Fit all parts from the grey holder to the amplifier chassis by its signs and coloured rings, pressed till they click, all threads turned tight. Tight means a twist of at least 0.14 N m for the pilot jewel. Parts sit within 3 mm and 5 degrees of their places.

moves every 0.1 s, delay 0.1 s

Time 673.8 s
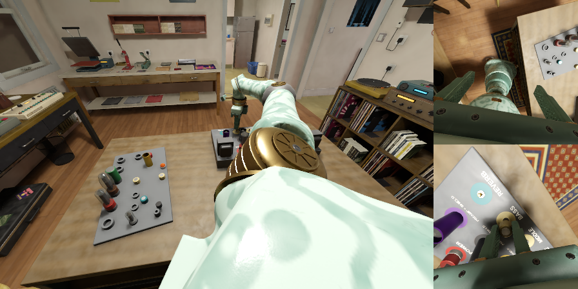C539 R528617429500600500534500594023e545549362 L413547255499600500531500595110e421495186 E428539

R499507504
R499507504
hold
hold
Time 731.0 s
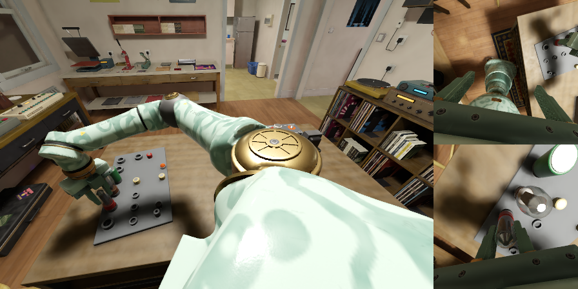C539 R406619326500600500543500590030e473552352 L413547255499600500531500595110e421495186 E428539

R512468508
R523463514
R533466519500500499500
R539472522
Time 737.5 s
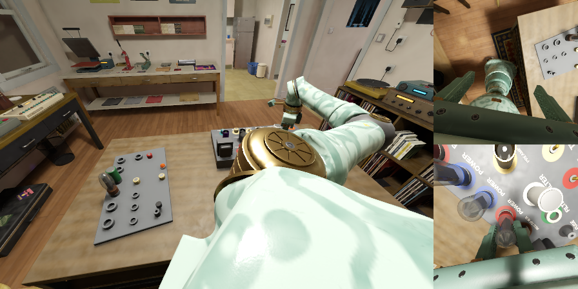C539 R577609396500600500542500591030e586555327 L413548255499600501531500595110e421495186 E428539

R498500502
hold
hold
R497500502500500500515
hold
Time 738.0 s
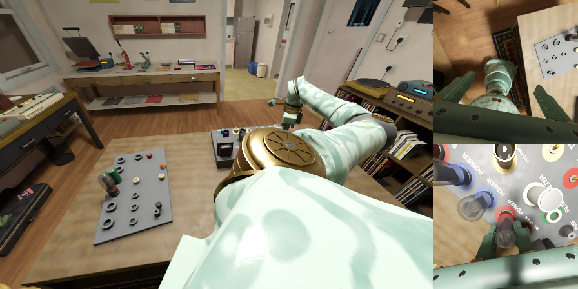C539 R577609396500600500542500591030e586555326 L413547255499600500531500595110e421495186 E428539

hold
hold
R501500501
R500491501
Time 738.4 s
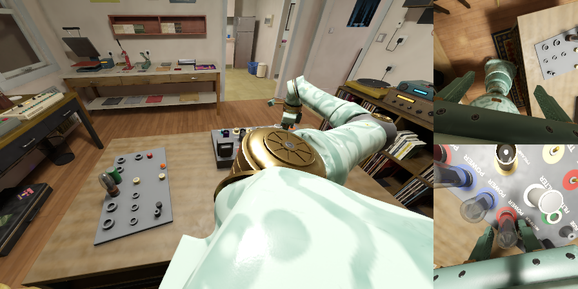C539 R576609396500600500542500591045e586555326 L413548255499600500531500595110e421495186 E428539

R499479502
R498466501
R497456500e504474496
R496452500e502473497
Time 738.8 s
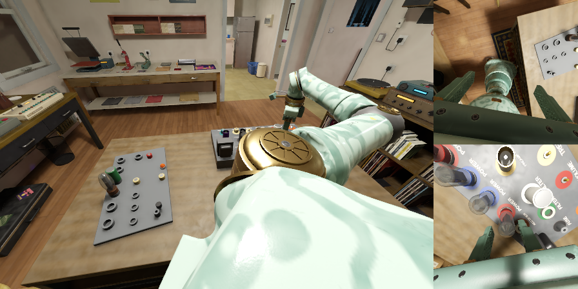C539 R576596395500600501542500591045e587546326 L413548255499600500531500595110e421495186 E428539

R493452500e501471496
R486459498
R478469495
R467486491
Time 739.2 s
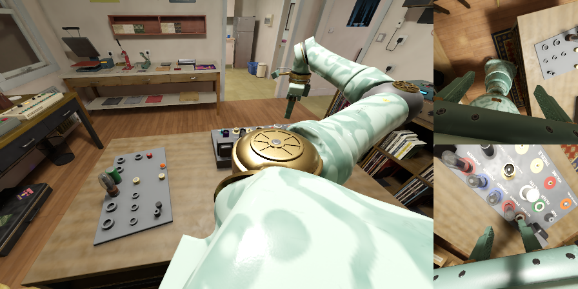C539 R571576394500600501542499591045e586535327 L413547255499600500531500595110e421495186 E428539

R456500488
R451506486e501511501
R450506486e498514506
R449507486
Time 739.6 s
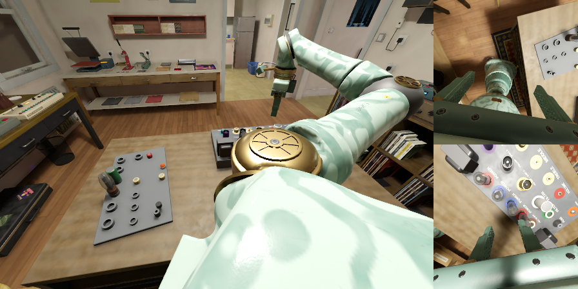C539 R552575388501600501542499591045e585539329 L413547255499600500531500595110e421495186 E428539

R449507486
R449507486499499501500
R449507486e487511518
R449506485e483512521
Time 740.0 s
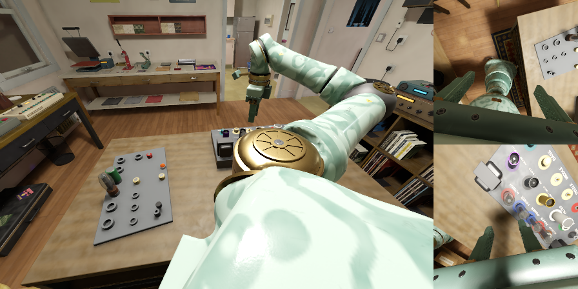C539 R533577382500600501542499591045e582541335 L413547255499600500531500595110e421495186 E428539

R449506486e481510522
R449507486e476507524
R450507486500500500507e474505524
R449506486e470506525
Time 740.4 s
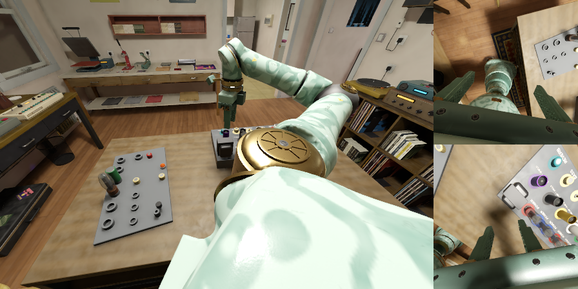C539 R508579374500600500541500591048e568545349 L413547255499600500531500595110e421495186 E428539

R449506486
R449506486500499501500
R449507485
R449507485
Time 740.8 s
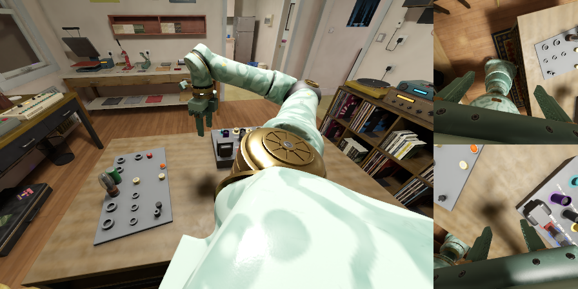C539 R485582367500600501541499591052e551545360 L413547255499600500531500595110e421495186 E428539

R449507486
R450507486
R450508486
R449508486
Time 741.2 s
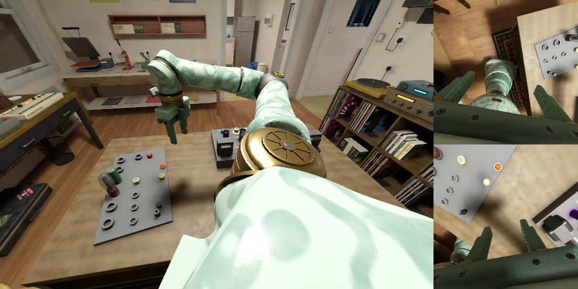C539 R463585360500600501541499591052e531542366 L413547255499600500531500595110e421495186 E428539

R449509486
R449509486e450494500
R449509486
R449510486500499501500
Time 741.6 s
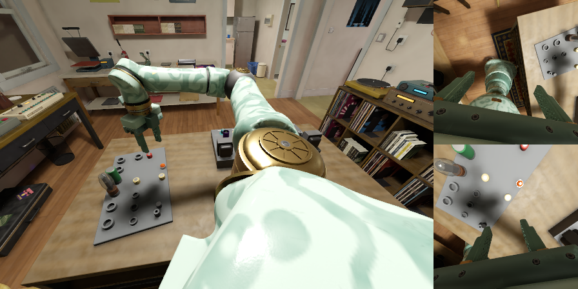C539 R441588353500600500541499591052e508541366 L413547255499600500531500595110e421495186 E428539

R450511487
R450512487
R450514487
R452516487
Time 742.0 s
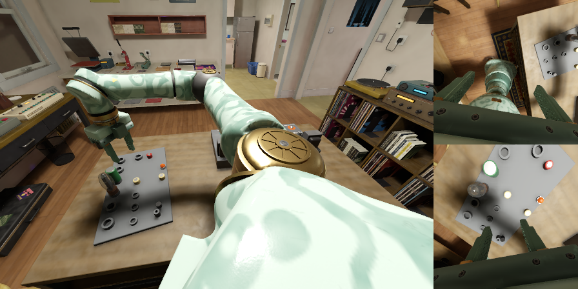C539 R419592346500600500540500592052e487542360 L413548255499600500531500595110e421495186 E428539

R457518489
R469520493
R481520497
R491515501
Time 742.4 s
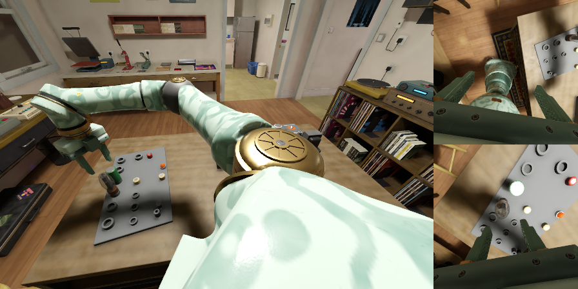C539 R404600341500600500540499592052e474546353 L413548255499600500531500595110e421495186 E428539

R497508503
hold
hold
hold
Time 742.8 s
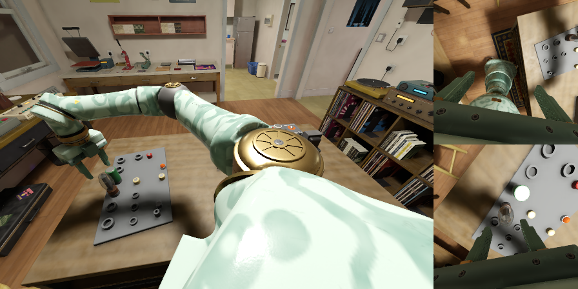C539 R402602341500600501540500592052e473546352 L413548255499600500531500595110e421495186 E428539

R498512502
R497524503
R497530503
R498532502
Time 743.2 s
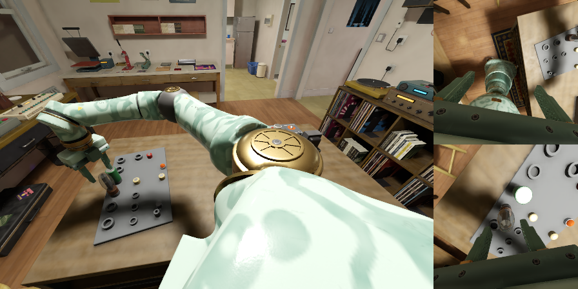C539 R402611342500600501540500592052e473551352 L413548255499600500531500595110e421495186 E428539

R499530501
R499525501
R499516501
R499507501
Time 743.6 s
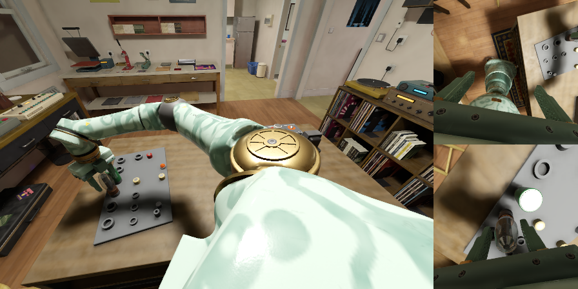C539 R402621342500600501540500592052e472556350 L413548255499600500531500595110e421495186 E428539

hold
hold
R499501502499500500460
R499501502499500500460
R499502502500500500460
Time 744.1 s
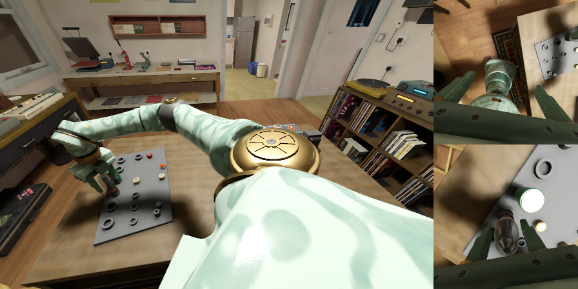C539 R402621342499600500540500592038e472556350 L413548255499600500531500595110e421495186 E428539

R499501501500500500490
R499501501500500499490
R499501502500500500490
hold
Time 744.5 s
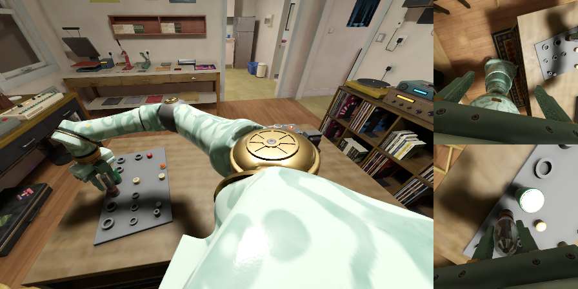C539 R402621342500600500540500592038e472556350 L413548255499600500531500595110e421495186 E428539

hold
hold
hold
hold
R500491501
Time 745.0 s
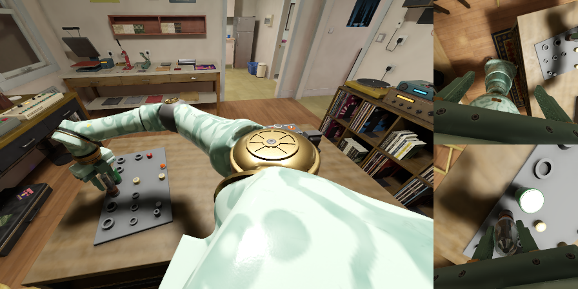C539 R402621342499600500540500592038e472556351 L413548255499600500531500595110e421495186 E428539

R502479502
R512469505
R523464509
R533467512
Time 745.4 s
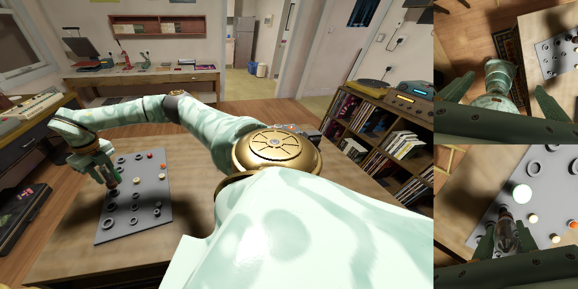C539 R406610343499600501540500592038e475552353 L413548255499600501531500595110e421495186 E428539

R541473514
R545479515
R546482515
R548484516
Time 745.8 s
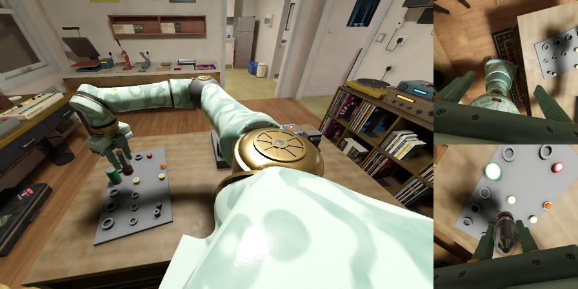C539 R426597349499600501540500592038e497544364 L413548255499600501531500595110e421495186 E428539

R548486516
R548489516
R549489517
R550490517
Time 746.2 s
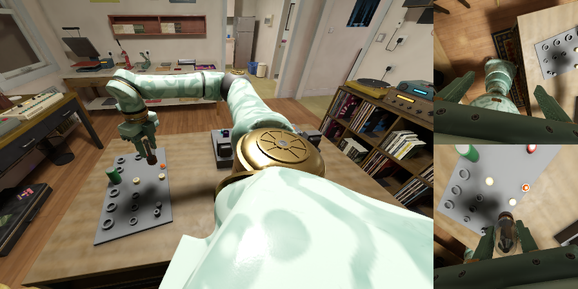C539 R448591355499600500540500592038e519543367 L413548255499600501531500595110e421495186 E428539

R550491517500499499500
R549492516
R549493516
R550493517
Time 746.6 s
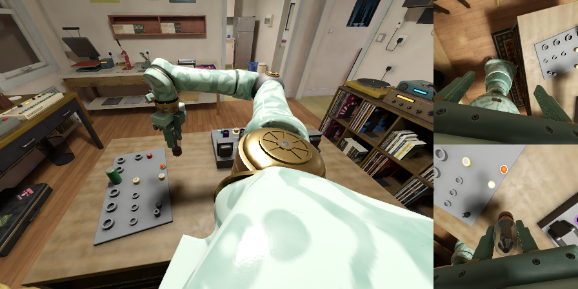C539 R470587361499600501539500592038e542544363 L413548255499600501531500595110e421495186 E428539

R550494517e544507483
R550495517
R550495517
R550494517
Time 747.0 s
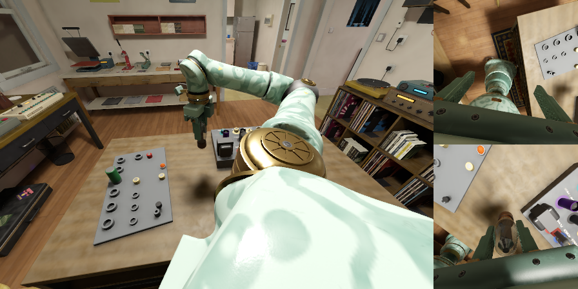C539 R490584367499600500539500592038e557546357 L413547255499600501531500595110e421495186 E428539

R550494517e537498472
R550495517e535497470
R550496517e532494469
R550495517e529492469
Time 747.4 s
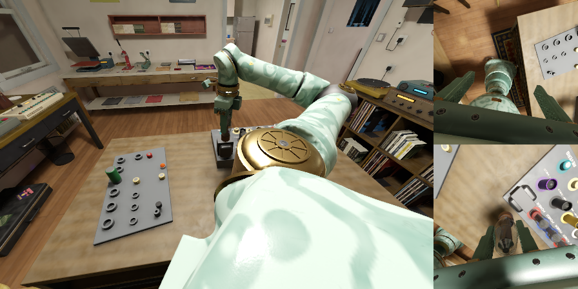C539 R515581374499600500539500592038e576544342 L413547255499600501531500595110e421495186 E428539

R551495517e524489470
R550495517e521488471
R550495517e517490474
R550495517e515488475
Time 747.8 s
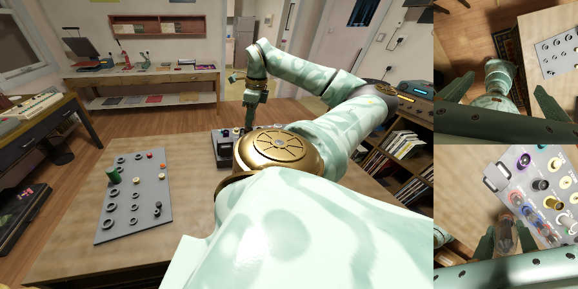C539 R535579380499600500539500592038e583541333 L413547255499600501531500595110e421495186 E428539

R550495517500500499500e512488478
R550495517e509489482
R549495517e507489485
R549495517e505488487
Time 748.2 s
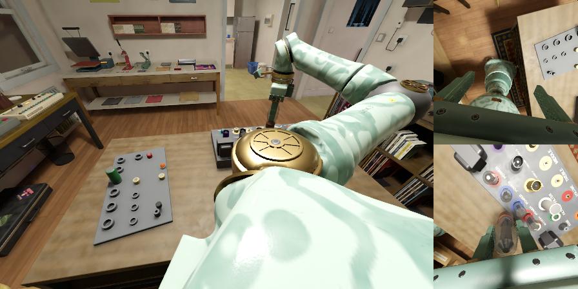C539 R560576387499600500539500592038e588536324 L413547255499600501531500595110e421495186 E428539

R550496517e503488491
R550498518e501491495
R548503517
R543517516
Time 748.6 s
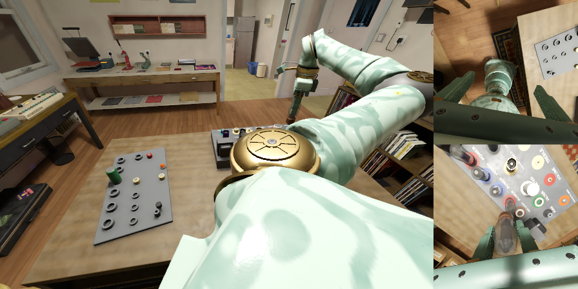C539 R582575393499600500539500592038e587532325 L413548255499600501531500595110e421495186 E428539

R535531514
R523541510
R513544507e504527497
R505538504
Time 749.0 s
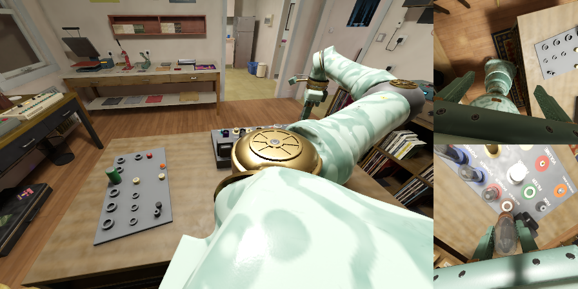C539 R593591397500600500539500592038e586541327 L413547255499600501531500595110e421495186 E428539

R501529503
R500517502
R499508502
hold
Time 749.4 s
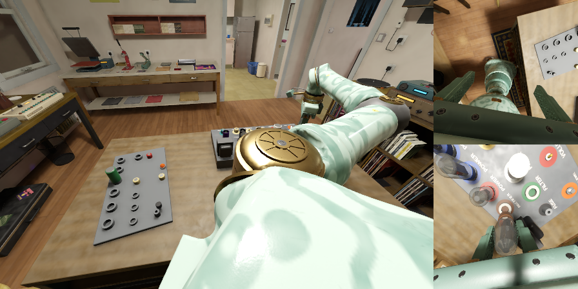C539 R594599397500600500539500592038e587546327 L413548255499600501531500595110e421495186 E428539

hold
hold
R497508503
R494515504
R495516504
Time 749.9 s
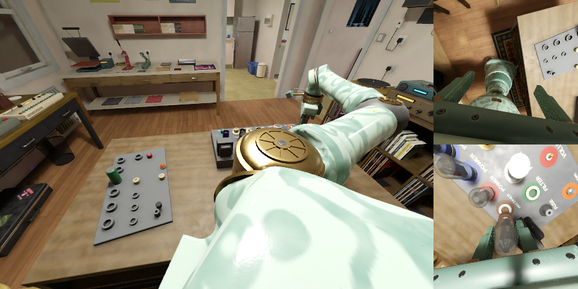C539 R593601397500600500539500592038e586546327 L413548255499600501531500595110e421495186 E428539

R497513503
R499509502
R499507502
R500506502
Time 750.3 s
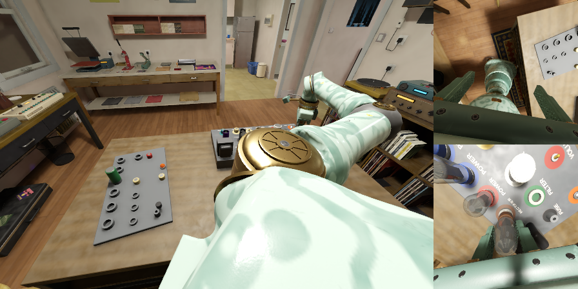C539 R592606398500600500539500592038e586549328 L413548255499600500531500595110e421495186 E428539

R500505502
hold
hold
hold
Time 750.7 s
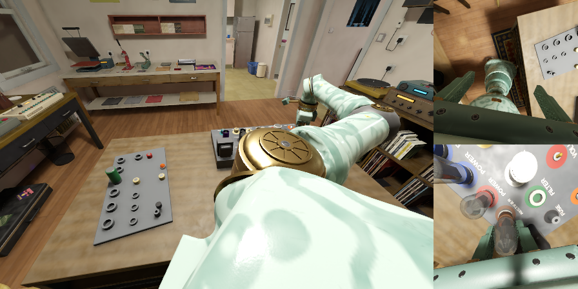C539 R592608398500600500539500592038e586550328 L413548255499600500531500595110e421495186 E428539

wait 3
R500501502
hold
R500501502
hold
R500502502
R500506502e503505494
R500510502
R500512502
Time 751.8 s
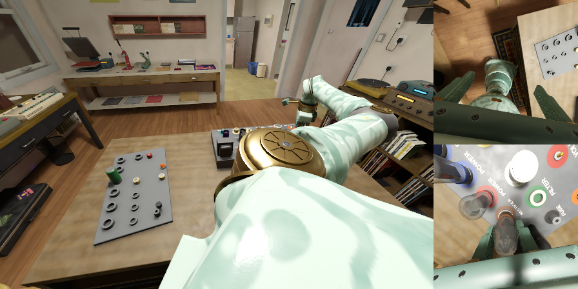C539 R592609398500600500539500592038e586552328 L413547255499600501531500595110e421495186 E428539

R501514502
R501515503
hold
hold
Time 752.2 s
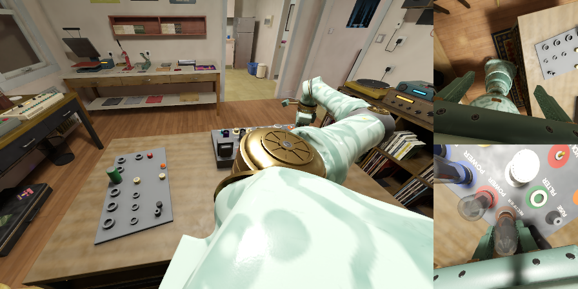C539 R592609399500600500539500592038e586552330 L413548255499600501531499595110e421495187 E428539

R501509503
R501505503
R501502503
R501500502
R501499502
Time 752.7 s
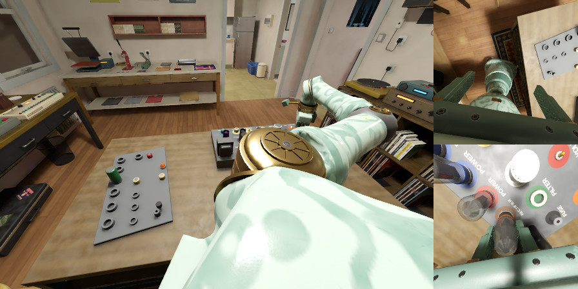C539 R592609398500600500539500592038e586552328 L413547255499600500531500595110e421495186 E428539

hold
hold
R501499503500499500513
hold
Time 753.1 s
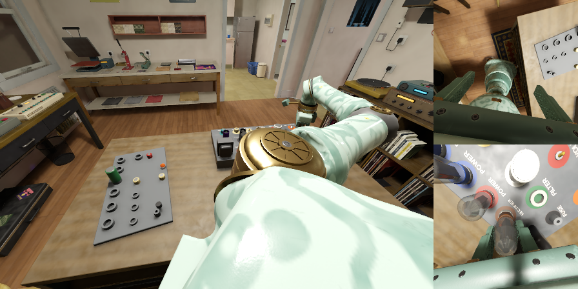C539 R592609398499600501538500592051e586551328 L413547255499600500531500595110e421495186 E428539

hold
hold
R499496501
R499485501
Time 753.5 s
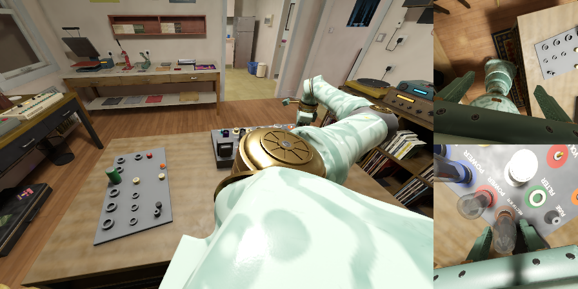C539 R592608398499600500538500592051e586551328 L413547255499600500531500595110e421495186 E428539

R498471501e505483494
R497458501e504476495
R493453500e504471492
R487454499e503471492
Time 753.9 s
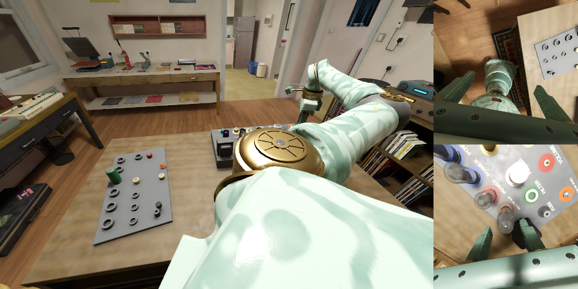C539 R591590397500600501538499592051e586541327 L413547255499600500531500595110e421495186 E428539

R478466497e503479491
R464485494499501500500e504492491
R453498492e505502491
R448505490e505507493
